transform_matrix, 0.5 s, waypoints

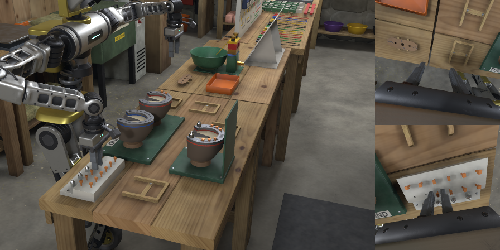R 279 -379 916, 0 0 -100, -4 -100 0, 17. L 300 390 1063, 0 0 -100, -7 -100 0, 60. Base. Camera 864 -1457 1653, -23 87 -44, 96 27 2
right matrix: 0.999 -0.042 -0.005 0.279 -0.042 -0.999 0.000 -0.379 -0.005 0.000 -1.000 0.916; gripper: 0.017
left matrix: 0.997 -0.071 0.000 0.300 -0.071 -0.997 0.003 0.390 0.000 -0.003 -1.000 1.063; gripper: 0.060
base: 0.000 0.000 0.000

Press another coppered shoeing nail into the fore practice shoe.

right matrix: 0.999 -0.051 -0.004 0.279 -0.051 -0.999 0.000 -0.379 -0.004 0.000 -1.000 0.916; gripper: 0.000
